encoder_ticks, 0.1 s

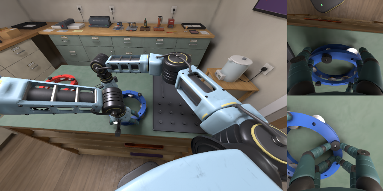R joints 92 14 -96 71 -87 86 -146, 534 -37 56, 0 0 -100, 92 39 0, 17, tips 19 -16 131, 19 17 130, -19 5 127, -19 -6 127. L joints 117 6 -116 113 -85 57 167, 368 -50 47, 20 -9 -98, 43 90 0, 112, tips 19 66 131, 19 -66 131, -19 -66 131, -19 66 131. Torso joints 681. Base. Head -26 49. Camera 121 -35 498, 59 -29 -76, -44 -90 0
3097,2206,959,2853,1063,3024,386,17,19,-16,131,19,17,130,-19,5,127,-19,-6,127,3381,2121,729,3331,1082,2696,3943,112,19,66,131,19,-66,131,-19,-66,131,-19,66,131,681,0,0,2048,1748,2606

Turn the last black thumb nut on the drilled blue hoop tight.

3120,2222,935,2892,1087,3012,798,2,19,5,121,19,-13,115,-19,-14,115,-19,14,115,3370,2118,724,3318,1091,2697,3930,112,19,66,131,19,-66,131,-19,-52,135,-19,51,136,677,0,0,2048,1749,2606
